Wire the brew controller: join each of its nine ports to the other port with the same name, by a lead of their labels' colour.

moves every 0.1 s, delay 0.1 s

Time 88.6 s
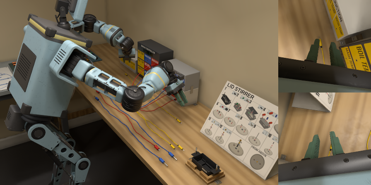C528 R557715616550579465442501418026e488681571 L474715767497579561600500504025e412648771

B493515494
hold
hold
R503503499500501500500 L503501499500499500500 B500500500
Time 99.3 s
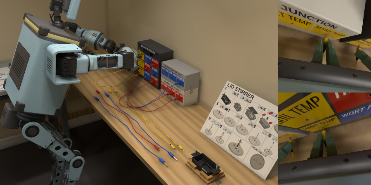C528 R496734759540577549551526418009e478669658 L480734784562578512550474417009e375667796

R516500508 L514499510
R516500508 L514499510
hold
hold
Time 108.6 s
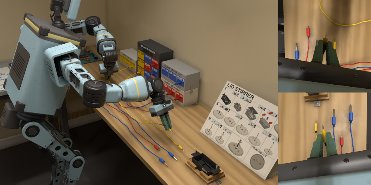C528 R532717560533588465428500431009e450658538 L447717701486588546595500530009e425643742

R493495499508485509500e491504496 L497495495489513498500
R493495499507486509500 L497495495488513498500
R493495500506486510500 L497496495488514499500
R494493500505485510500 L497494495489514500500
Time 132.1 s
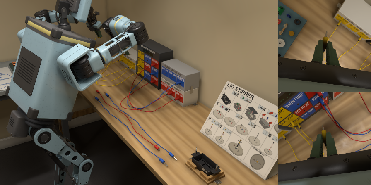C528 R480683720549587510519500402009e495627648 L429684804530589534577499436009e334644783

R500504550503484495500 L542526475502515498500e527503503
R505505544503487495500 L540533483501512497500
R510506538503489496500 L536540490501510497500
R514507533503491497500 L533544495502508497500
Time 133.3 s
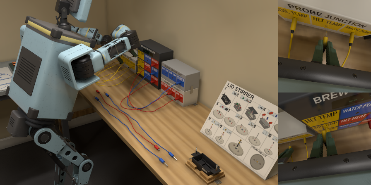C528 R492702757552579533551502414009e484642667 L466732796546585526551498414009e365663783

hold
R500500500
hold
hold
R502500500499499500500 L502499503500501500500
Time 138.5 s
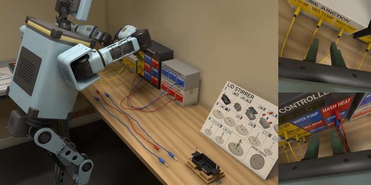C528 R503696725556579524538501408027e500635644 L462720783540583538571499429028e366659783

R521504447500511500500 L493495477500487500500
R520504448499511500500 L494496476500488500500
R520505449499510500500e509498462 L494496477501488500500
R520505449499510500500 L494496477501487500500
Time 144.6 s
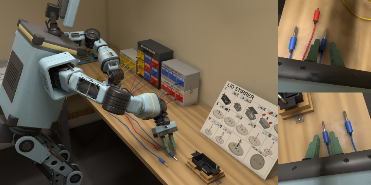C528 R535739544531579447413500450024e475657522 L447739693469579553586500550025e424658719

R500508500 L500507500
R500504500 L500504500
hold
hold
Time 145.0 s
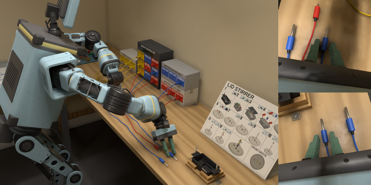C528 R535743544531579447414500449025e475658523 L447743693469579553587500549025e425660718

R500500500500500500475 L500500500500500500475
hold
hold
hold
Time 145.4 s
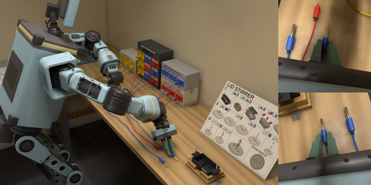C528 R535743544531579448414500449013e475658523 L447743693470579553587500549013e425660718

hold
hold
R499489501 L501489498
R498477502500499500500 L502477497
R497465505501497500500 L503465495499502499500
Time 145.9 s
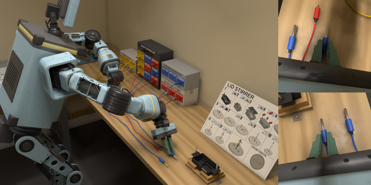C528 R535740544531579448414500449012e475658523 L447740692470579553587500549012e425660718

R496458507501495501500 L503458494498505499500
R495453513502491502500 L505453497497510498500e495457504
R494453520504486503500 L505452502496514498500e491450506
R494458531504483503500 L504458515495516498500e484458517
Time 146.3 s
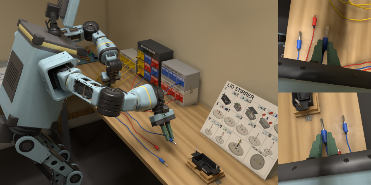C528 R533721549535581454420500440012e469655517 L449721691478582553592499539012e423646720

R495466541503483503500 L503466528495516499500e478471529
R497471549502483503500 L504471537496515499500e473477532
R497474552502484503500 L504475540497515500500e470481534
R497477552502485503500 L503477541497515500500e468485533
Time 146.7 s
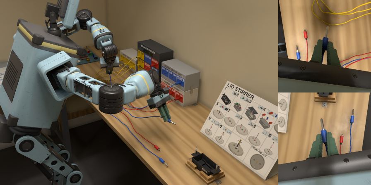C528 R531707567541585467438500422012e470652517 L450707703491585551599500517012e414631731

R496477552502484503500 L503477542497515499500e464486533
R496479552501484503500 L503478543498515499500e464490530
R497479553501485502500e519482529 L503479543498515500500e464492527
R497480553501485502500e518481531 L504480541498515500500e464493524
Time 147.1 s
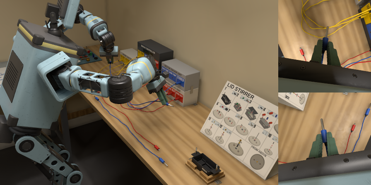C528 R530697590544588479457500410012e478647527 L452697721503588548600500494012e399626745

R496481553501484502500e516482531 L506481539498515500500e468501522
R495483553501483502500 L507482535499516500500e471506520
R495482554501483501500 L509483532499516500500e474504516
R495484554500483501500 L512485525500517500500e481501510
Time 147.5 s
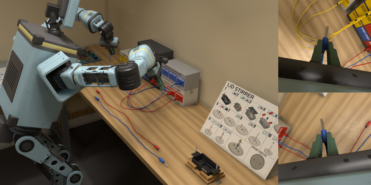C528 R528689613545589491481500402012e486639541 L454689738513589544596500471012e385625755

R494486554500482500500 L516486518501518500500e490501505
R493491553500481499500 L521491507502518500500e498500501
R492494550501481497500 L525495496502518498500
R492499547501482496500 L530501483503519497500
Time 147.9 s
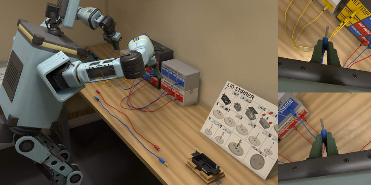C528 R526683637546589503508499400012e490634557 L462684743525588540585500447012e380626757

R493503545501482495500 L533506475504519497500
R497507545502482494500 L536513474505518496500
R502512545503482494500 L537519477505517495500
R511519545503484494500 L535530483504516494500
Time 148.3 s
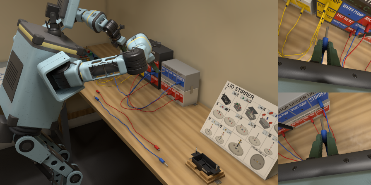C528 R523686657550585518535499406012e493634569 L477688734539585536567500426012e388628754

R517526541504486494500e504514524 L533540489504513494500e520522494
R519533532503491495500e501508511 L529547497503509495500e519525494
R518535521502495497500e503519516 L524550503501505497500
R514531512 L520551508
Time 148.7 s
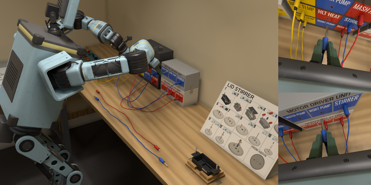C528 R530697673552580530551500414012e494639579 L490705730551580532553500415012e398637751

R509527506 L517553510
R507515503 L516546510
R504512501 L513541509
R503507501 L510532507
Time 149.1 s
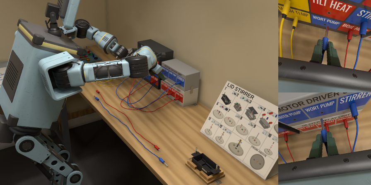C528 R534707676552580531552500414012e495646584 L498726733552580531552500415012e404651748

R502505500 L507524506
R500503500 L504513503
L501504501
hold
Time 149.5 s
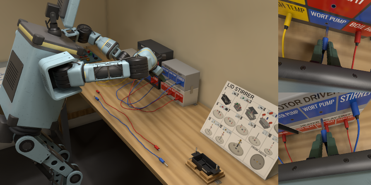C528 R534709676552580531551500414012e495648584 L501734735552579531552500415012e407658745

hold
R503499501 L499500502500501500500
R506498501500499500500 L499500504
R507497502 L500500504500501501500
R507498502 L501500503
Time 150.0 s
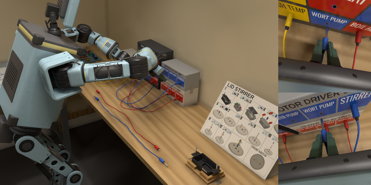C528 R536709676552580531552500415012e495648585 L500734736552579531551500414012e406658745

R507499503 L504500503
R507500504 L505501503
R506500504 L506500503
R505500504 L505500503
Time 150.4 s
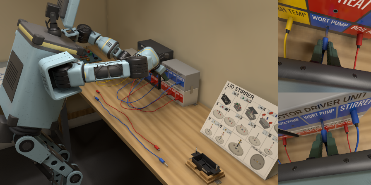C528 R539708677552580531552500415012e495648586 L502735738552580531551500414012e407658745

L504501502
hold
L500500500
hold
R501500501 L500500501
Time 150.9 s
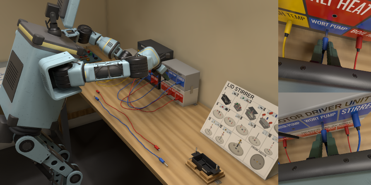C528 R540708678552580531552500415012e495648588 L503735738552580531551500414012e408659744

R504499502 L503500502
R507499504 L507500505
R510500505 L509500506
R512500507 L511500507
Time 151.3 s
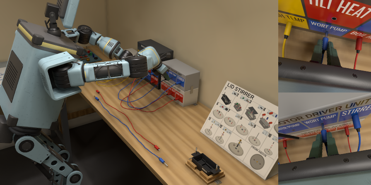C528 R541708679551580531552500415012e495648589 L505735739551580530551500414012e408659743

R512500506501500499500 L511500507
R514500507 L512500508
R517500509 L515500510
R518500510 L515501510
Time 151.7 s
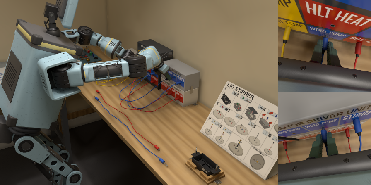C528 R543708680550581531552500415012e495649591 L507734741551581530551500414012e410660741

L511500508501500498500
R512500506
hold
hold
R505499502 L504500503
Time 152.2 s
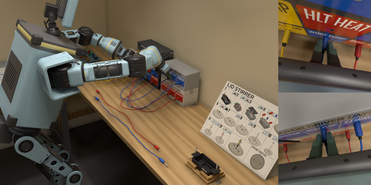C528 R545708681550581530552500415012e494650593 L508735741550581530551500414012e411661740

R499499499 L499500499
R498499498 L498499499
L498499499
hold
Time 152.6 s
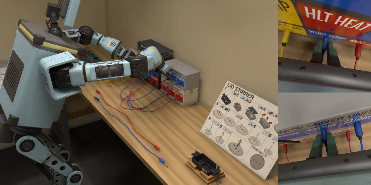C528 R545708681552580532552500415012e495649591 L508735741552580531551500414012e410660742

hold
R499499499 L499499499 B500500500
hold
R499499499500500500500
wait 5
R499500500500500500516 L499500500500500500516
hold
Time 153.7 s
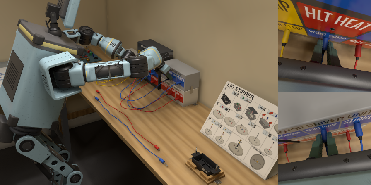C528 R545708681552580532552500415012e495649591 L508735741552580531551500414012e410660742

hold
R500500500 L500499500
L499497499
R499497499 L494489496
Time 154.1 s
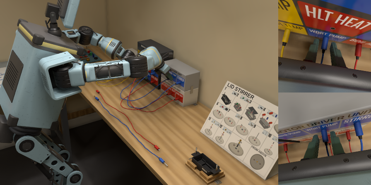C528 R544708681552580532552500415028e495649591 L508735741552580531551500414028e410660742

R497494498 L487480493
R495492497 L481470489
R494491496 L476464486
R494490495 L473459484
